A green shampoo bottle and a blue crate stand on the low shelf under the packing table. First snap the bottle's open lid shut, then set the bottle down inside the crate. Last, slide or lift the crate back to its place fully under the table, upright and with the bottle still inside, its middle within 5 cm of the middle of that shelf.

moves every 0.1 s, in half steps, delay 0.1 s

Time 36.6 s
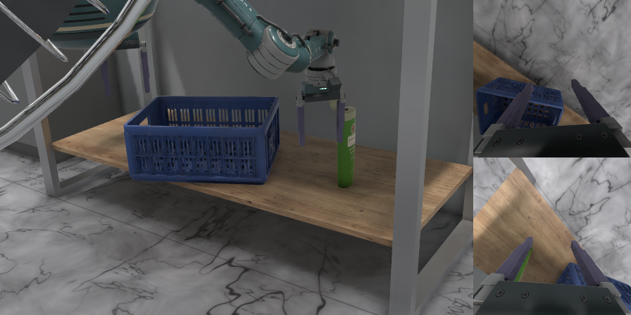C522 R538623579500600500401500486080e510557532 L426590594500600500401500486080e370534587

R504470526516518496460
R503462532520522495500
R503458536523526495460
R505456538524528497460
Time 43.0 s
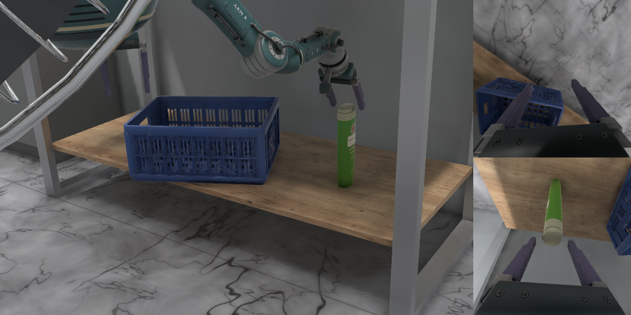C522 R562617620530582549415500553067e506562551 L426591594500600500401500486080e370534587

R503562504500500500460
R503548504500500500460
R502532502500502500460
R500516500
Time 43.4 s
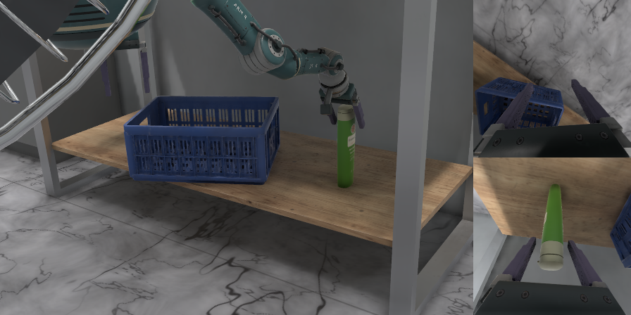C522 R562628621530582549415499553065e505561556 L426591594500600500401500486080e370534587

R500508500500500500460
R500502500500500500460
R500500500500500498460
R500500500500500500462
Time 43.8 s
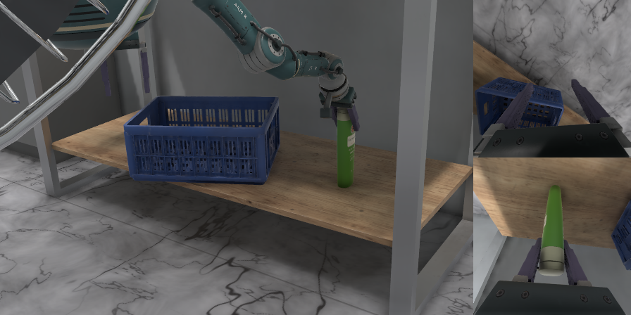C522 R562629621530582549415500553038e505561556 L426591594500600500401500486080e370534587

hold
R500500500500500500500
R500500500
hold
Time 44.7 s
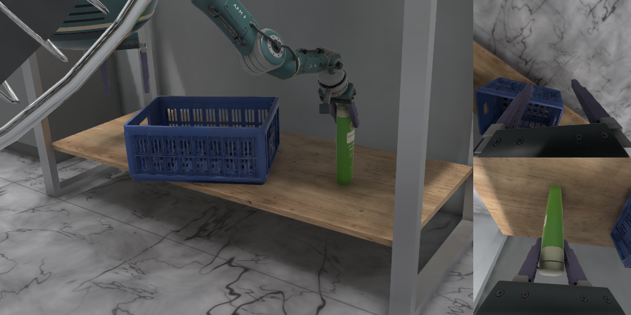C522 R561623621530582548415500553038e505562553 L425591593500600500401500486080e370534587

R465418527502490500500
R451418535502488500500e493506497
R443420540502486500500
R441420541502484500500
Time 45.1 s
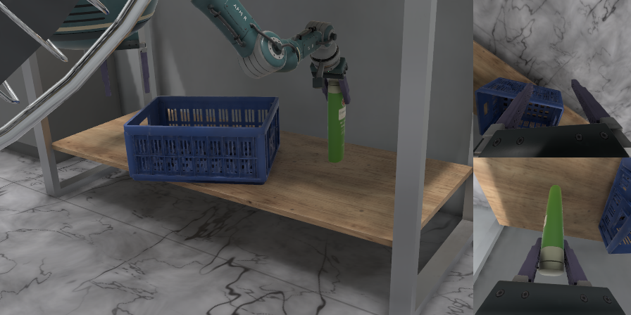C522 R553607626527582550412500547038e505563552 L426591593500600500401500486080e370534587

R441418541502484500500
R443418540502484500500
R445420540502484500500
R447426536502486500500
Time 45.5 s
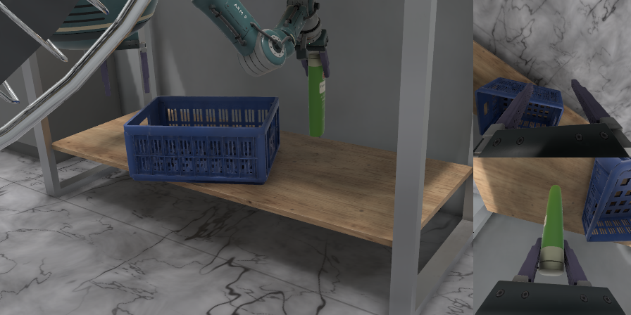C522 R541591634521582553407500537038e506561556 L426591593500600500401500486080e370534587

R458440528502488500500
R471458520502490500500
R484476512
R493486507
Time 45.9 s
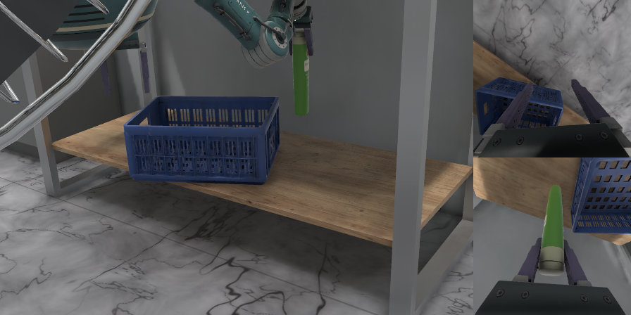C522 R533580639517582555405500530038e508559561 L425591593500600500401500486080e370534587

hold
hold
hold
hold
R480498513500498500500
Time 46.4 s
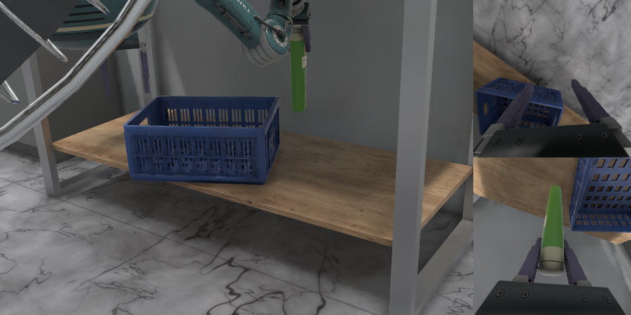C522 R532579640517582555404500529038e508558561 L425591593500600500401500486080e370534587

R456498529500496500500
R430498546500494500500
R415500555500494502500
R406498560500492502500
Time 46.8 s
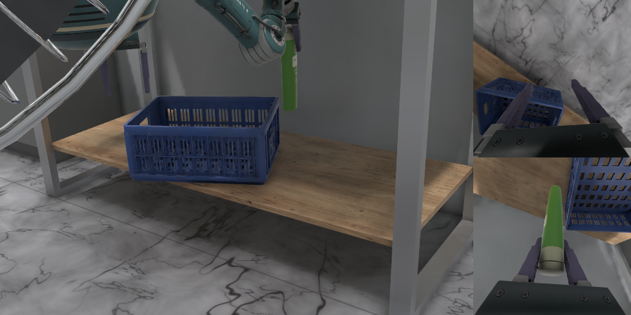C522 R522580646516582555404500527038e504559567 L426591593500600500401500486080e370534587

R404500560500492502500
R404506560502492500500
R407518558502492500500
R426548547500492502500
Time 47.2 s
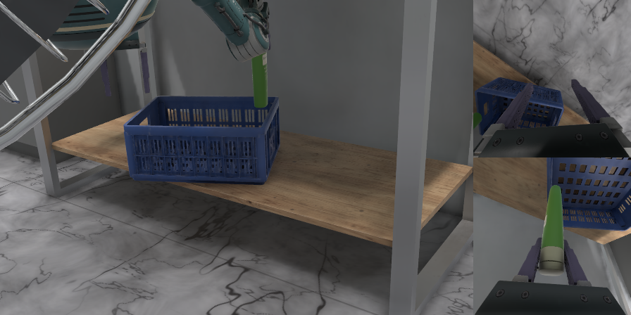C522 R502581659513582556402501522038e494558578 L426591593500600500401500486080e370534587

R450578531
R474602514
R492612501
R502614498
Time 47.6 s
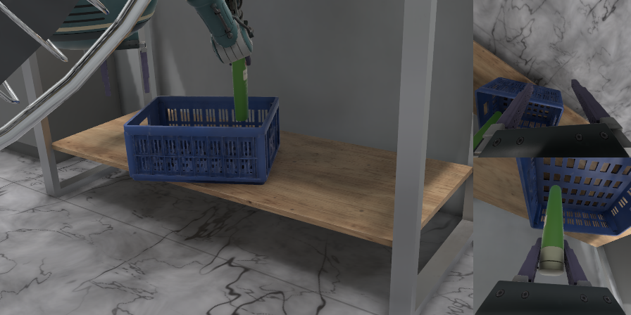C522 R492598665511582557402500519038e488562576 L425591593500600500401500486080e370534587

R502610498
R502594498
R502574498
R504550497
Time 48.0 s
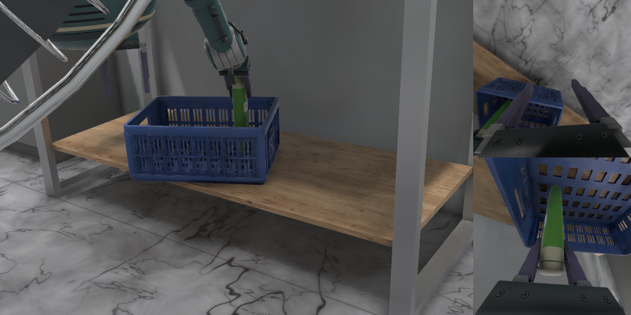C522 R492620665510582557402500519038e485563576 L425591593500600500401500486080e370534587

R504536497500500500528
R504518499
R502506500
hold
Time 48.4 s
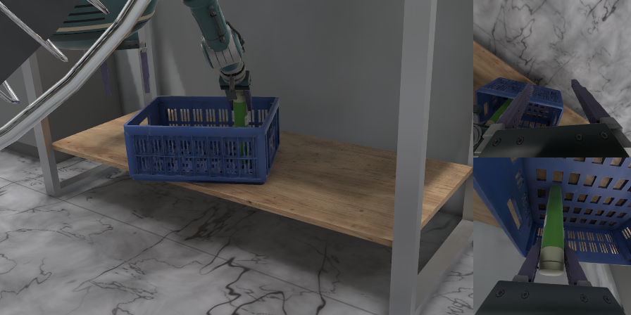C522 R492626665510582557402500519038e484562577 L426591593500600500401500486080e370534587

hold
hold
hold
hold
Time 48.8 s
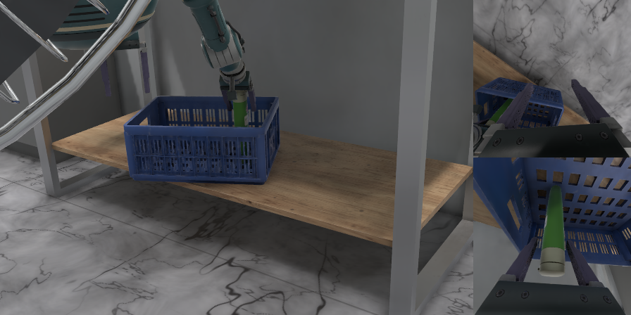C522 R492626665510582557402500519066e484563577 L426591593500600500401500486080e370534587

hold
hold
R497490478
R492478455
R488470431
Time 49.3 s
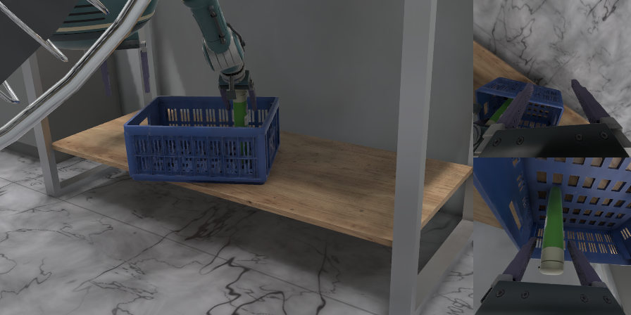C522 R491624661510582557402500519066e485565572 L426591594500600500401500486080e370534587

R489466421
R505468422502500500500
R527472436508500499482
R562486467516500496500
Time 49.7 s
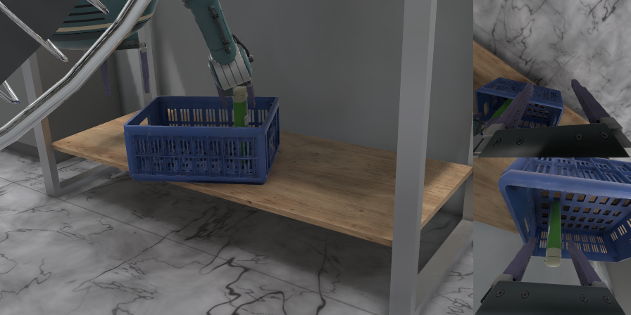C522 R492617645511580559402500519066e490569555 L425591593500600500401500486080e370534587

R590500495520502495500
R584506510518502497500
R562504511514502498500
R533502505508500497500
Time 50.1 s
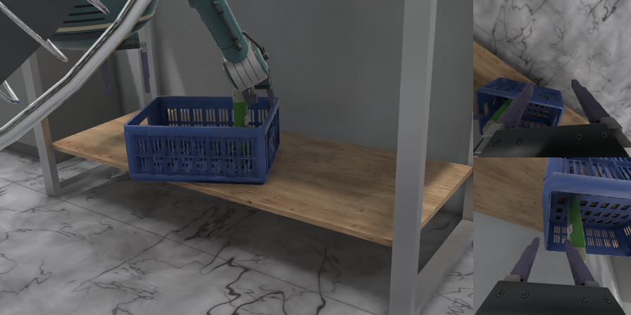C522 R508617646513572568402500519048e497567550 L426591594500600500401500486080e370534587

R512502500
R504502499502500500500
hold
hold
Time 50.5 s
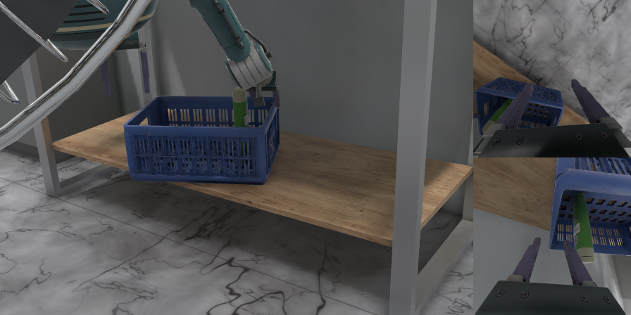C522 R510618646513571570402500519048e498567549 L426591593500600500401500486080e370534587

hold
hold
R498520502
R501542508
R504562512
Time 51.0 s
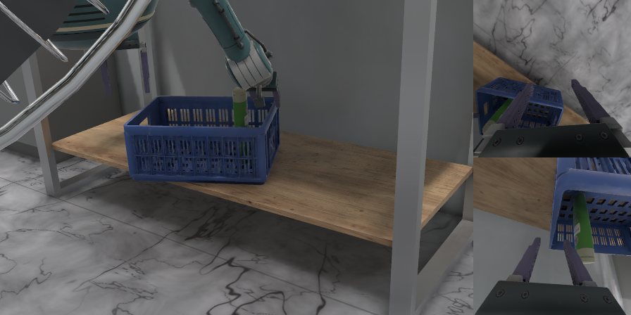C522 R510621646513571569402500519048e497567551 L426591593500600500401500486080e370534587

R504568512500502500460
R501558510500502500460
R501542508500500500460
R503524504
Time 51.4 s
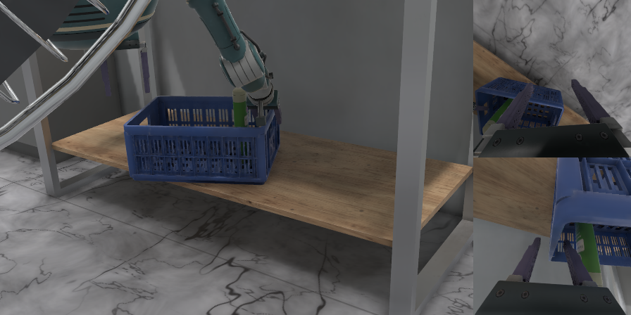C522 R511633649514571570402500520046e494567558 L426591594500600500401500486080e370534587

R502510502498500500460
R500502500
hold
hold
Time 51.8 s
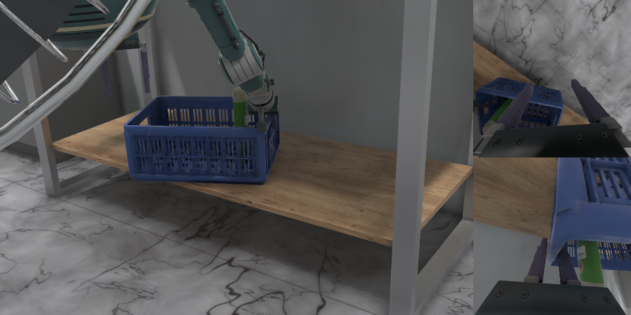C522 R511635649514571569402500520011e494567559 L426591594500600500401500486080e370534587

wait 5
R502502498
hold
hold
R508502499500506500500
R516502498500514500500
R526502498500524500500
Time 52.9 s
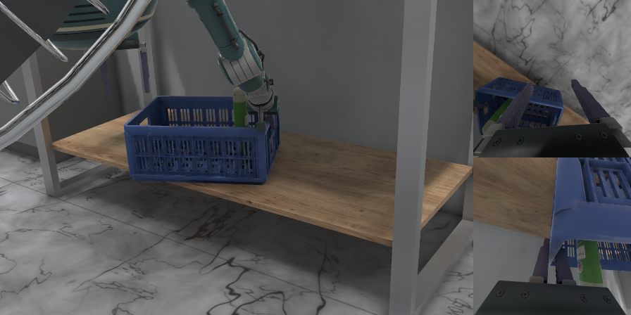C522 R512635649515571569402500522010e493567559 L425591593500600500401500486080e370534587

R536502501500532500500
R537502503500534500500
R537502503500536500500
R534502499500534500500
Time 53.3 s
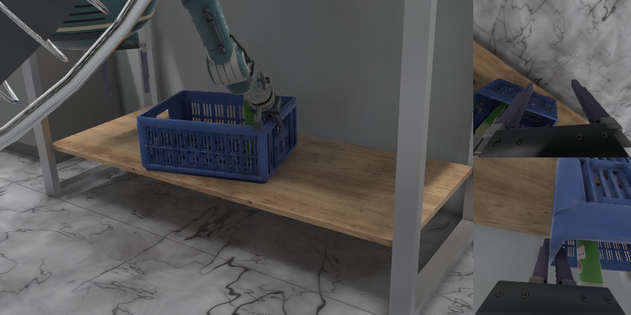C522 R519635649531571563410500544010e485569563 L425591593500600500401500486080e370534587

R530502498500530500500
R524502499500524500500
R518502499500518500500
R512502498
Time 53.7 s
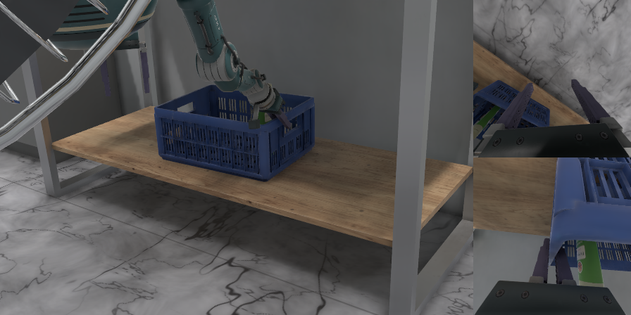C522 R523635649541571558418500558010e481568568 L426591594500600500401500486080e370534587

R508502497500506500500
hold
hold
R506502497500506500526
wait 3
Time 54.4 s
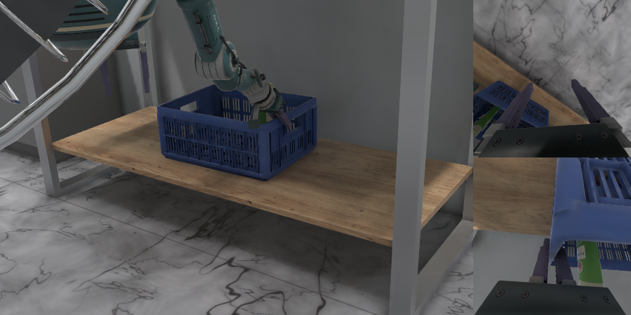C522 R523635649541571557419500558014e481568569 L425591594500600500401500486080e370534587

hold
R500498500
R498496498500500500500
R495478493
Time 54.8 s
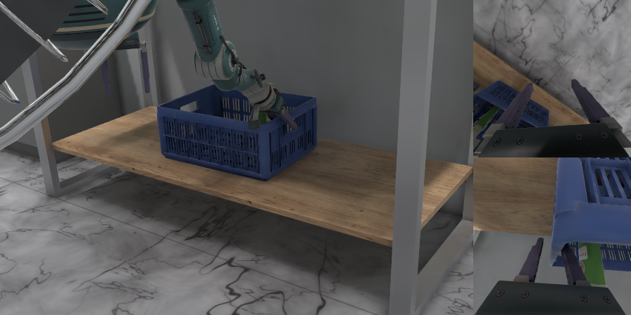C522 R524635649542571557420500560036e480568569 L426591594500600500401500486080e370534587

R490454483
R478434471
R468424460
R458428445
